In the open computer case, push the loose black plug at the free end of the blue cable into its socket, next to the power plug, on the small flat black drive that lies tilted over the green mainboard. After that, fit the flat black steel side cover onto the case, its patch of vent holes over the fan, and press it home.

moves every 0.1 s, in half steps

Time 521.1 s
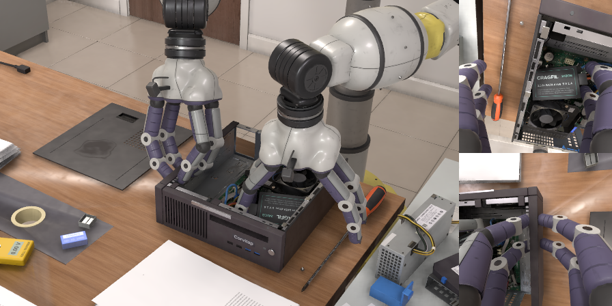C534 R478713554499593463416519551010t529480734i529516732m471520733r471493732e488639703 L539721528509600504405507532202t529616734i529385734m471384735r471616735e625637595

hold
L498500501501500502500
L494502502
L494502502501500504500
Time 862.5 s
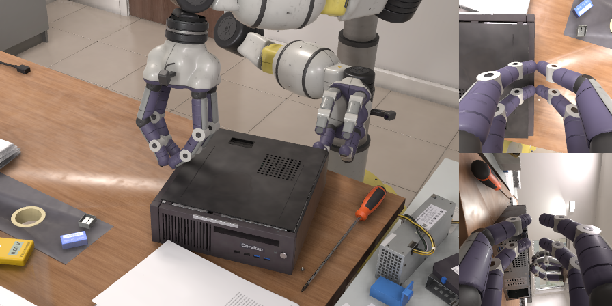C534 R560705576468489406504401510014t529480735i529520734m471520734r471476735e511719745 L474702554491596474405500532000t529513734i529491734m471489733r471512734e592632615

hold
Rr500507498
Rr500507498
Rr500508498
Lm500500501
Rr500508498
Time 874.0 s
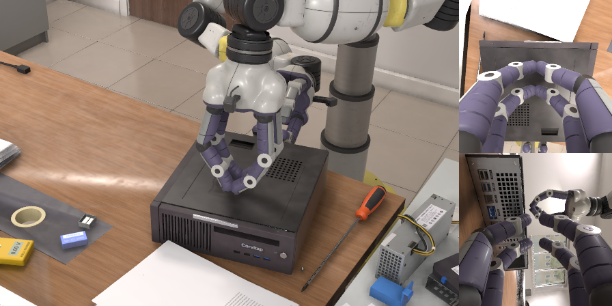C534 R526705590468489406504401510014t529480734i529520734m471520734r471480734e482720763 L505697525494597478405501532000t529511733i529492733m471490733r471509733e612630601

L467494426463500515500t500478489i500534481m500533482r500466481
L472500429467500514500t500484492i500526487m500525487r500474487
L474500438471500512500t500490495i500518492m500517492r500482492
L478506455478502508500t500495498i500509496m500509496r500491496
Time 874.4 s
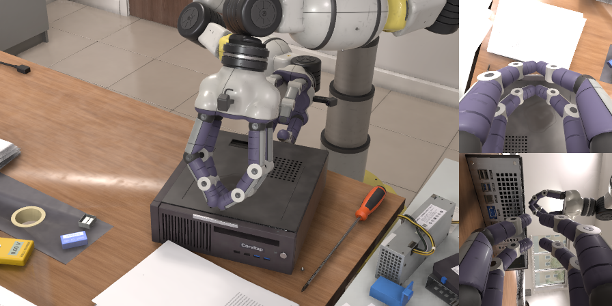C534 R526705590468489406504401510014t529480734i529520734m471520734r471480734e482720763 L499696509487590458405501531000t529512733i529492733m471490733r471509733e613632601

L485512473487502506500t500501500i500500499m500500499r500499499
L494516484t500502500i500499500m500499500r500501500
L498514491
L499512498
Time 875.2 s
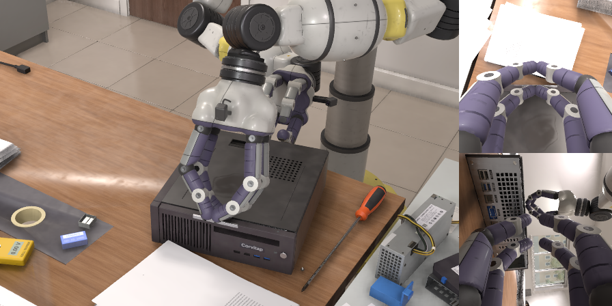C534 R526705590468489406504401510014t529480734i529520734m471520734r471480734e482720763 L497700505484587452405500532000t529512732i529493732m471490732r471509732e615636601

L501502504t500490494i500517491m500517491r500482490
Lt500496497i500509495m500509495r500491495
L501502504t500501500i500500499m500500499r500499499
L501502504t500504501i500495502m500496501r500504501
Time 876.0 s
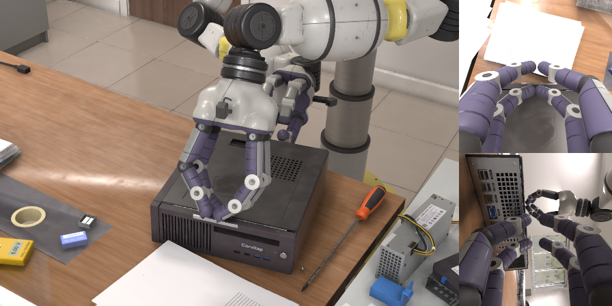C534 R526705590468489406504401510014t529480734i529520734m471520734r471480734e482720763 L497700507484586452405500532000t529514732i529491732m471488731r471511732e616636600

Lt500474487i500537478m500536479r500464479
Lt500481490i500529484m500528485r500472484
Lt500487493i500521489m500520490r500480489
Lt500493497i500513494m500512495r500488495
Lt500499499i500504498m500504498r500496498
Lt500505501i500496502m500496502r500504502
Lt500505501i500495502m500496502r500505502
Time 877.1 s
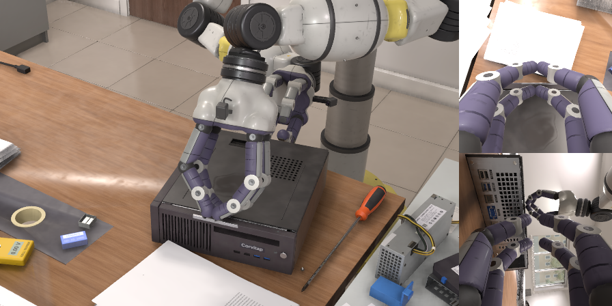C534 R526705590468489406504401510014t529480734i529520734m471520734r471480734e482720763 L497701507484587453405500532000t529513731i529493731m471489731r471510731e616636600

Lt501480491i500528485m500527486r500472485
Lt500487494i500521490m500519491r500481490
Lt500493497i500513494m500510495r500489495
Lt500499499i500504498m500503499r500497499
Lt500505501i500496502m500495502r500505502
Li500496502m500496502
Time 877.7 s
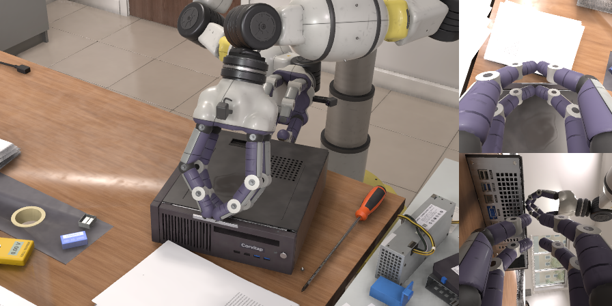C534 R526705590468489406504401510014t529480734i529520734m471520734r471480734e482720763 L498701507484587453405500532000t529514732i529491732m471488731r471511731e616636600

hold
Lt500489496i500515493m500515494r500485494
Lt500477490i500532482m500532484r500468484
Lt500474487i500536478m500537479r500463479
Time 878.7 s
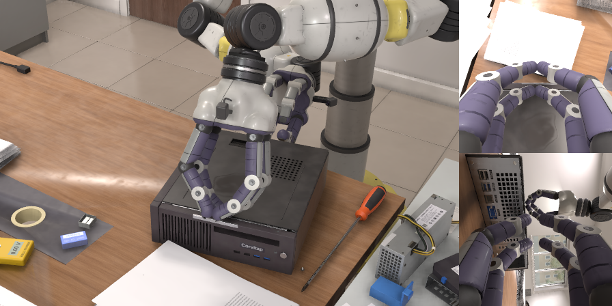C534 R526705590468489406504401510014t529480734i529520734m471520734r471480734e482720763 L497701507484587453405500532000t529515731i529491732m471488731r471511731e616636600

Lt500503501
Lt500489495i500516492m500516493r500485493
Lt500476489i500533482m500532483r500468483
Lt500474487i500536478m500537479r500463479
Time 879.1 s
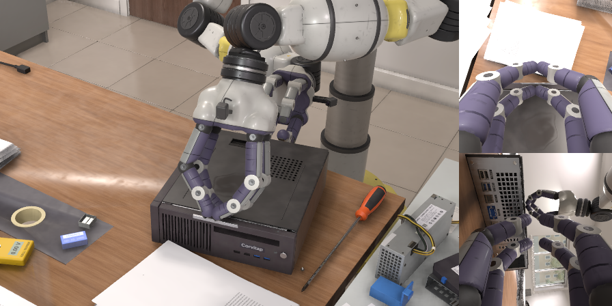C534 R526705590468489406504401510014t529480734i529520734m471520734r471480734e482720763 L497701507484587453405500532000t529513730i529493731m471490731r471509731e616636600

Lt500481491i500527485m500528485r500472485
Lt500488494i500519490m500519490r500480490
Lt500494497i500511495m500511495r500489495
L501500502t500500499i500503499m500503499r500497499
Lt500505502i500495502m500495502r500505502
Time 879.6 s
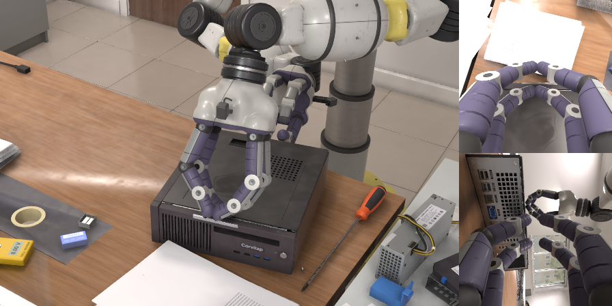C534 R526705590468489406504401510014t529480734i529520734m471520734r471480734e482720763 L498700507484587452405500532000t529514731i529492732m471488731r471510731e616636600

Li500495502
Li500496502
Lt500490496i500514494m500514494r500486494
Lt500477490i500531484m500531485r500470485
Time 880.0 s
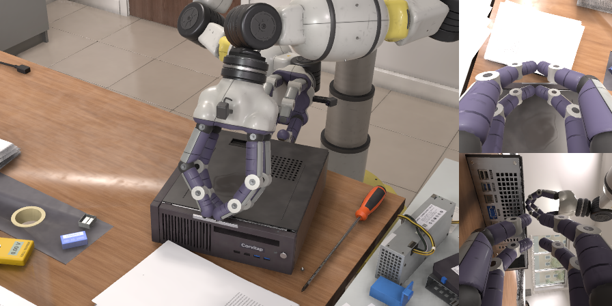C534 R526705590468489406504401510014t529480734i529520734m471520734r471480734e482720763 L498701507484587453405500532000t529513731i529493732m471489731r471509731e616636600

Lt500474487i500537478m500537479r500463479
Lt500481491i500527485m500528485r500472485
L501500502t500488494i500520490m500520490r500480490
R502502499 L500494500t500494497i500511495m500512495r500488495
R500506497 L500486500t500500499i500503498m500503498r500497498
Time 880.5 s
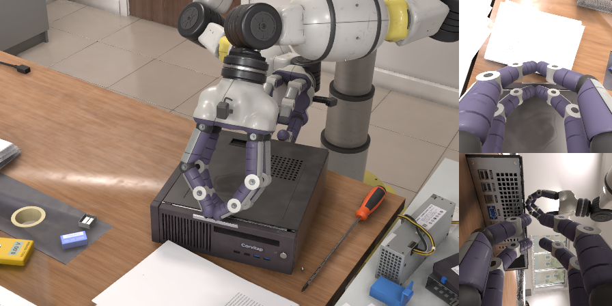C534 R527705590468489406504401510014t529480734i529520734m471520734r471480734e482720763 L498700507484587452405500532000t529512731i529493732m471489731r471509731e616636600

R500510497 L501476504t500505501i500495502m500495502r500505502
R501510494 L506476513503500500500i500495502
R501508494 L512478529504500499500
R501506494 L518480547506500498500t500490497i500514494m500515494r500485494
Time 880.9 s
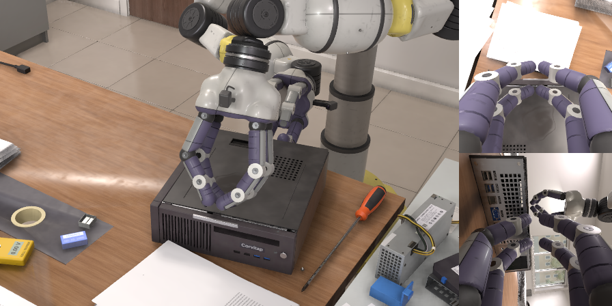C534 R527707589468489406504401510014t529480734i529520734m471520734r471480734e483720762 L499695510484587454405500532003t529517732i529488733m471485733r471513733e619635598

R498504494 L526480559507500496500t500478490i500531483m500532484r500469484
R498502494 L528480565510500497500t500474487i500537478m500537479r500463478
R498502494 L529482569512500495500t500481491i500528484m500529484r500471484e527504488
L529480572513500494500t500487494i500520489m500520489r500479489e522504492
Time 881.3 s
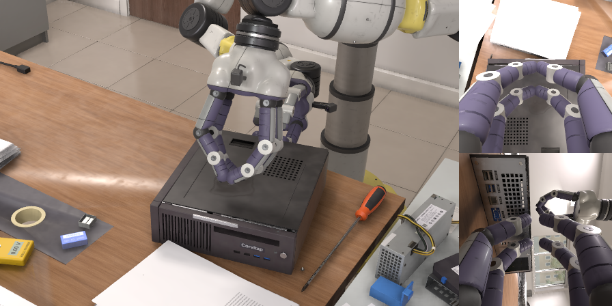C534 R526708588468489406504401510014t529480734i529520734m471520734r471480734e483720762 L505691525485589457405500532000t529512731i529493731m471490731r471509731e629636594

L523484556t500493497i500512494m500512494r500488494
L512494524t500499499i500504498m500504498r500496498
Lt500505502i500496502m500496502r500504502
Lt500505502i500495502m500496502r500504502
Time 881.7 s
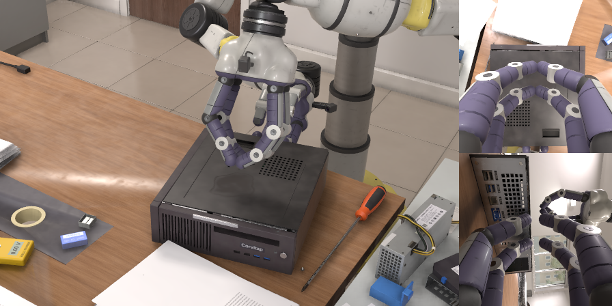C534 R526708588468489406504401510014t529480734i529520734m471520734r471480734e483720762 L508689532486591460405500532000t529514731i529491732m471488731r471511732e632636593

hold
Lt500490496i500514494m500514494r500486494
L502500499502500499500t500477490i500531484m500531484r500469484
R501500502 Lt500473486i500537478m500537478r500463478
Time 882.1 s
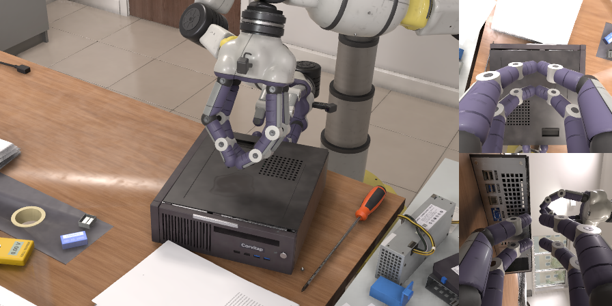C534 R526708588468489406504401510014t529480734i529520734m471520734r471480734e483720762 L508689532487591462405500532000t529513731i529493731m471489731r471509731e631636593

R501498502 Lt500481490i500528484m500529484r500471484
Lt500487493i500520489m500520489r500480489
Lt500493496i500512494m500512494r500488494
Lt500499499i500504498m500504498r500496498
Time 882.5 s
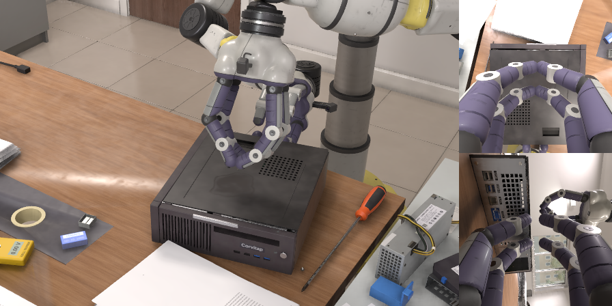C534 R526707588468489406504401510014t529480734i529520734m471520734r471480734e483720762 L508689532487591462405500532000t529513731i529493731m471489731r471509731e631636593

Lt500505501i500495502m500496502r500504502
Li500494503m500496502r500504502
Lt500503501
Lt500490497i500514494m500514494r500486494
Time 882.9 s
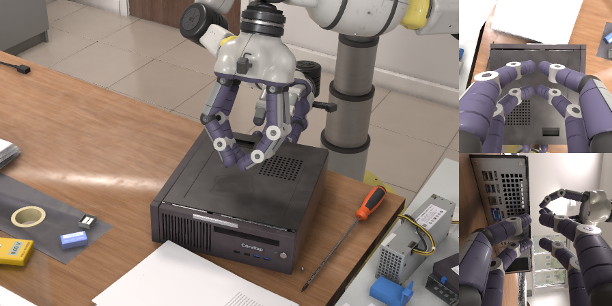C534 R526707588468489406504401510014t529480734i529520734m471520734r471480734e483720762 L508689532487591462405500532004t529517732i529488734m471486733r471512733e631636593

Lt500477490i500532483m500531484r500469484
Lt500473487i500537478m500537479r500463478
Lt500481491i500528484m500529485r500471484
Lt500488494i500520489m500521490r500480489
Lt500494497i500512494m500512494r500488494
Lt500499499i500504498m500504498r500496498
Lt500505502i500495502m500496502r500504502
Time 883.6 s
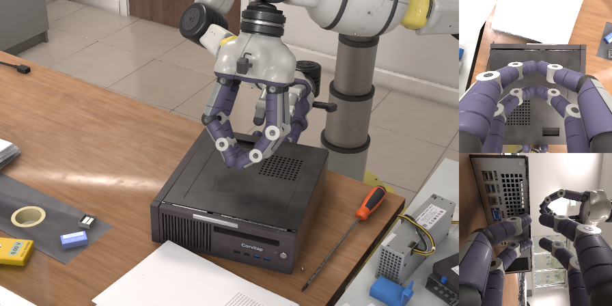C534 R526707588468489406504401510014t529480734i529520734m471520734r471480734e483720762 L508689532487591462405500532000t529513731i529492732m471489731r471510731e631636593

Li500495502m500496502r500504502
hold
Lt500492497i500511495m500511495r500489495
Lt500480491i500528486m500528486r500472486
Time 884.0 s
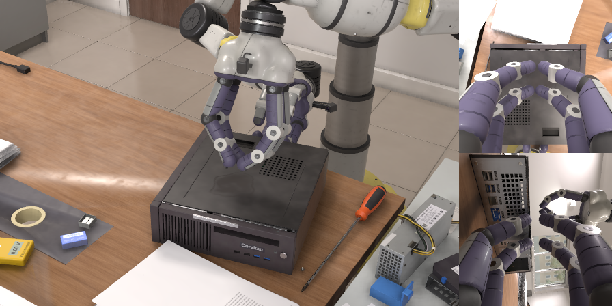C534 R526707588468489406504401510014t529480734i529520734m471520734r471480734e483720762 L508689532487591462405500532000t529515732i529490732m471488732r471511732e631636593

Lt500472486i500538478m500538479r500462478
Lt500479490i500531483m500530484r500470483
Lt500485493i500522488m500522489r500478488
Lt500492496i500514493m500514493r500486493
Lt500497498i500506497m500506497r500494497
Lt500503501i500498501m500497501r500502501
Lt500505501i500495502m500495502r500504502
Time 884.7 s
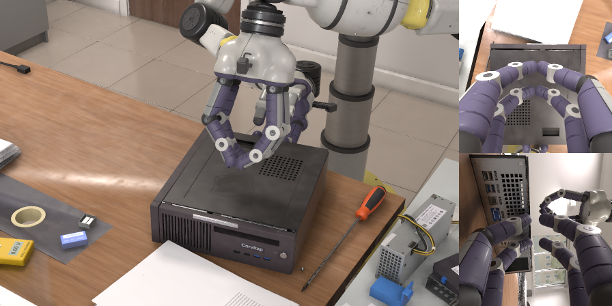C534 R526707588468489406504401510014t529480734i529520734m471520734r471480734e483720762 L508689532487591462405500532000t529514732i529492732m471488731r471510732e631636593

hold
Lt500493497i500510496m500511496r500490495
Lt500479491i500528486m500528486r500472486
Lt500472487i500538478m500538478r500463478
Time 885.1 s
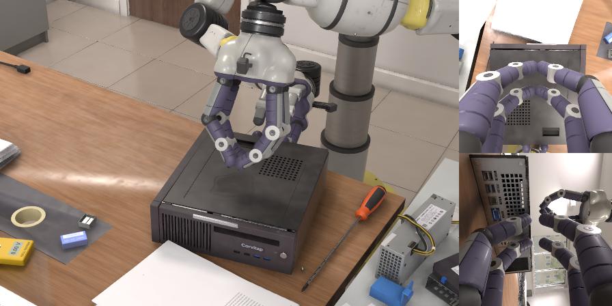C534 R526707588468489406504401510014t529480734i529520734m471520734r471480734e483720762 L508689532487591462405500532000t529513731i529493732m471489731r471509731e631636593

Lt500480490i500529484m500529484r500471484
Lt500486494i500521489m500521490r500479490
Lt500493496i500513493m500513494r500488494
Lt500499499i500505498m500504498r500496498
Lt500504502i500496502m500496502r500504502
Lt500504501i500495502m500496502r500504502
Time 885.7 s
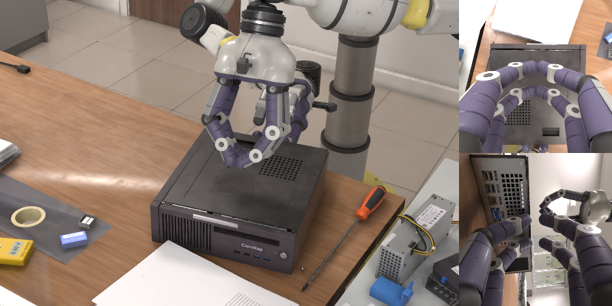C534 R526707588468489406504401510014t529480734i529520734m471520734r471480734e483720762 L508689532487591462405500532000t529514732i529492732m471488732r471510732e631636593

R500500497
Lt500493497i500509496m500510496r500491496
R499498498 Lt500481492i500527487m500527487r500473487
R500496500 Lt500472487i500539477m500538478r500462478
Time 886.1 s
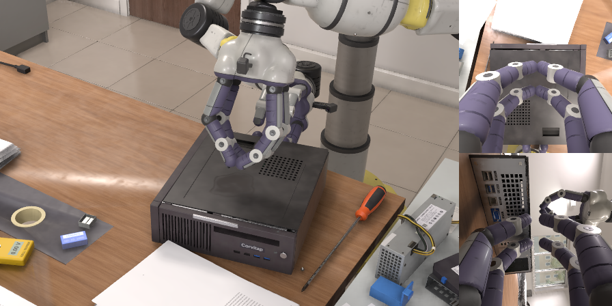C534 R526707587468489406504401510014t529480734i529520734m471520734r471480734e484720761 L508689532487591462405500532000t529513731i529492732m471489731r471509731e631636593

R500494500 Lt500478489i500532482m500531482r500469482
R500494500 Lt500485493i500524488m500523488r500477488
R500496500 Lt500491496i500516493m500515493r500485493
R499494498 Lt500497498i500507497m500506497r500493497
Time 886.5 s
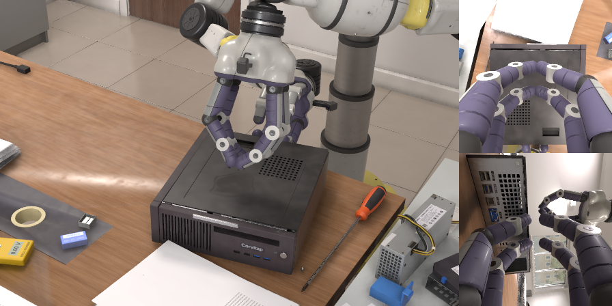C534 R526706587468489406504401510014t529480734i529520734m471520734r471480734e483720761 L508689532487591462405500532000t529512731i529492732m471489731r471509731e631636593

R499494498 Lt500503500i500499500m500498500r500502500
R500494500503500500500 Lt500505501i500495502m500496502r500505502
R500494500
R500492500 Lt500494498i500508497m500509497r500491497
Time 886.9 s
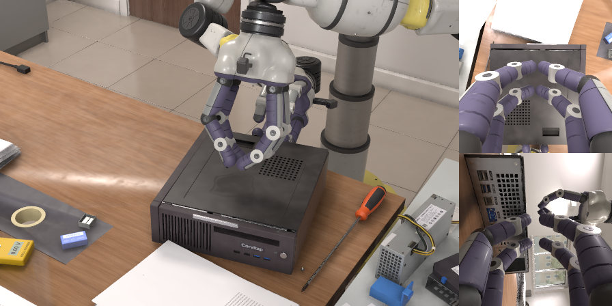C534 R526705587468491406504400509014t529480735i529520734m471520734r471480734e483719761 L508689532487591462405500532003t529517732i529489734m471486733r471513733e631636593

R500492500e495494494 Lt500481492i500527486m500527487r500473487
Lt500472487i500539477m500538478r500462478
Lt500478489i500531482m500531482r500469482
Rt500503499 Lt500485493i500524488m500523488r500477488
Rt500504498 Lt500491496i500516492m500515493r500485493
Lt500497499i500507497m500506497r500493497
Rt500505498 Lt500503500i500499500m500498500r500502500
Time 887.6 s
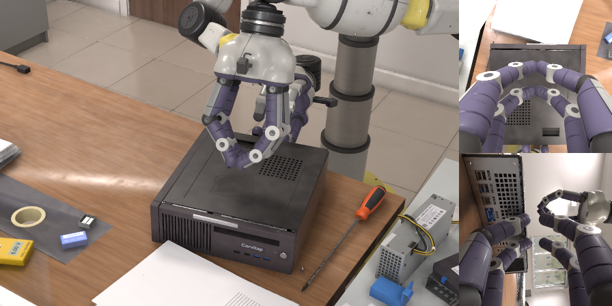C534 R526704587468491406504400508016t529478735i529520734m471520734r471480734e482719760 L508689532487591462405500532000t529512732i529492732m471489731r471509731e631636593

R500498500 Lt500505501i500495502m500496502r500505502
Rt500505498
Lt500494498i500508497m500509497r500491497
Rt500505499 Lt500481492i500527486m500527487r500473487
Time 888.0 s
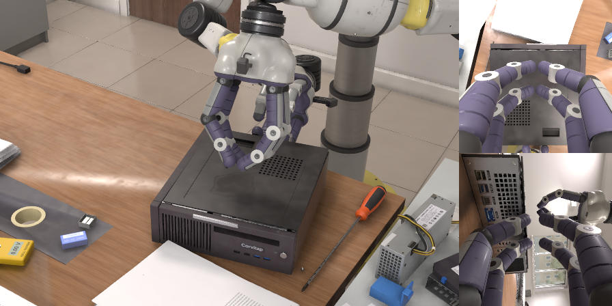C534 R526704587468491406504400509015t529479734i529520734m471520734r471480734e482719760 L508689532487591462405500532000t529515732i529490733m471487732r471511732e631636593

Rt500505499 Lt500472487i500539477m500538478r500462478
Lt500478489i500532481m500532481r500468481
Lt500484492i500524487m500524487r500476487
Lt500491495i500516492m500515492r500484492
Lt500497498i500508496m500507496r500493496
Lt500502500i500499500m500499500r500501500
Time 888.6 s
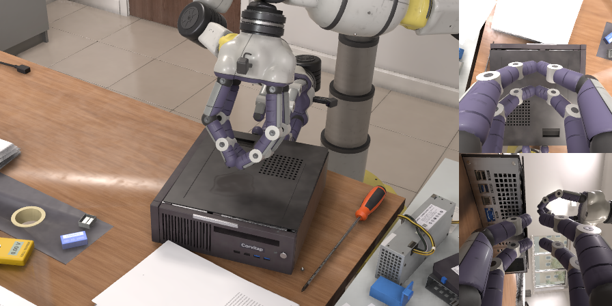C534 R526704587468491406504400509013t529481735i529520734m471520734r471480734e482719760 L508689532487591462405500532000t529513731i529492732m471489731r471509731e631636593

Lt500505502i500495502m500496502r500505502
Lt500504501
Lt500495499i500507498m500506498r500494498
Lt500482492i500525487m500524488r500476488
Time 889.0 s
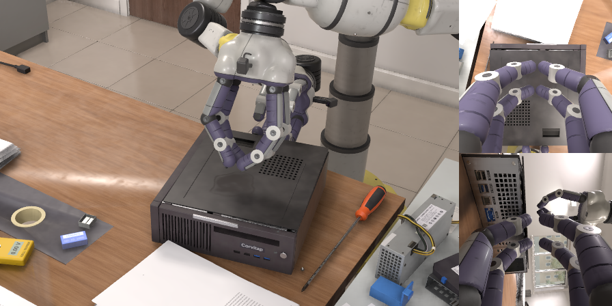C534 R526704587468491406504400509013t529481735i529520734m471520734r471480734e482719760 L508689532487591462405500532000t529516732i529490733m471487732r471512732e631636593

Lt500472486i500538477m500538478r500462478
Lt500477489i500532481m500532482r500468482
Lt500484493i500524487m500524488r500476488
Lt500490496i500516492m500515493r500485493
Lt500496498i500508496m500507497r500493497
Lt500502500i500499500m500499500r500501500
Lt500505501i500495502m500495502r500505502
